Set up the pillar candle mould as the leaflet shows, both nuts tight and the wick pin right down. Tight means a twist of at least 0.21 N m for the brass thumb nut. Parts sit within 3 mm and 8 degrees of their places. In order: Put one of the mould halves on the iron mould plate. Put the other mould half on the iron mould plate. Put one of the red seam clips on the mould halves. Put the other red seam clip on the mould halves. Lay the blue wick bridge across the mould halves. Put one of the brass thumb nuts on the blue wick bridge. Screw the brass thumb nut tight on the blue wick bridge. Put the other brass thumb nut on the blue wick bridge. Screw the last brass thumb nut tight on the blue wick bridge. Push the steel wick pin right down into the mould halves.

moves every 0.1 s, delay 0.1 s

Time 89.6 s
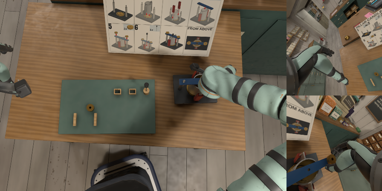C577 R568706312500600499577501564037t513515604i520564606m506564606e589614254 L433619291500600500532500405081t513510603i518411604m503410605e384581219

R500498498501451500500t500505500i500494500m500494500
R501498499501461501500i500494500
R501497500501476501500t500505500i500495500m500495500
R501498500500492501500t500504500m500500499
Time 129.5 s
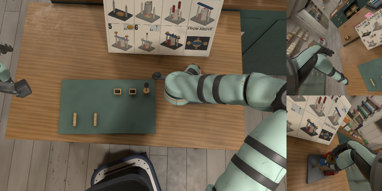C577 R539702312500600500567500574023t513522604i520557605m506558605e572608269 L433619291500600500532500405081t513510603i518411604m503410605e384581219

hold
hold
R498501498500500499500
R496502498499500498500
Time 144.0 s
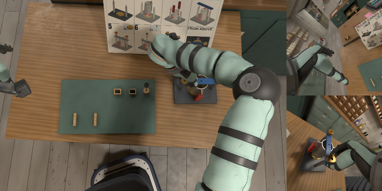C577 R538705311500600500582500442023t512521604i520557605m505557605e558621280 L433619291500600500532500405081t513510603i518411604m503410605e384581219

R500498499500553500500t502506499i499497499m500497499
R500498499500552500500t502506499i499498499m500498499
R500499498501552500500t502505499
R500499498501553500500t501506499m500497499
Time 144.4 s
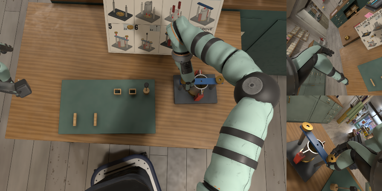C577 R537706311500600500514500401024t513521604i520558605m505558605e563628279 L433619291500600500532500405081t513510603i518411604m503410605e384581219

R500498498500553501500t501509498i500496499m500496498
R501498498501553501500t501512497i500495499m500495498
R500498498501553500500t502513497
R500498498501553501500i499495499m500494498
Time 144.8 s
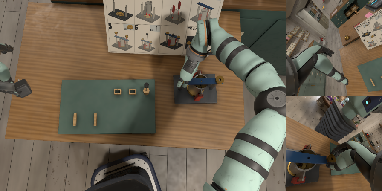C577 R538706311500600500438500422023t512521604i520557605m505557605e576632271 L433619291500600500532500405081t513510603i518411604m503410605e384581219

R500498498501553501500
R500498498501553501500e525485471
R500498498501553500500
R499498498501548500500
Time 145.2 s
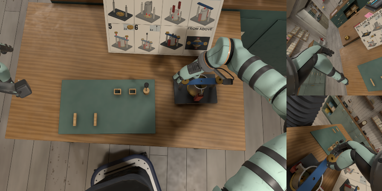C577 R538706311501600500400501492023t513522604i520557605m505557605e589628259 L433619291500600500532500405081t513510603i518411604m503410605e384581219

R499498498501540501500t502510498
R499498498501527501500t501505499i499497499m500497499
R499498498501513501500t499500500i501500500m500499500
R499498498501505500500t500499500i500501500m500501500
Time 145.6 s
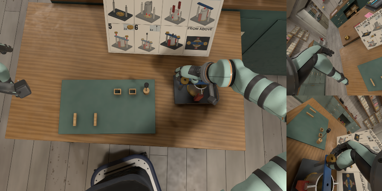C577 R538706311500600499413501550023t513521604i520557605m505557605e593622251 L433619291500600500532500405081t513510603i518411604m503410605e384581219

R499498499501501500500t500499500i500502500m500502500
Rt501498500i500503500m500502500
R499498498t501498500i500503500m500503500
Rt500495500i500504500m500504500
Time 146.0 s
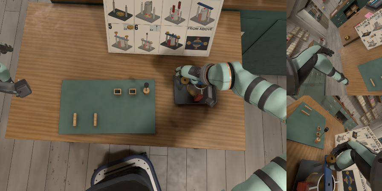C577 R538706311500600500415500553028t512519605i521560605m505560605e593621251 L433619291500600500532500405081t513510603i518411604m503410605e384581219

Rt500496500i499503500
hold
R499498499500493499500m500501500
R499499498500480499500
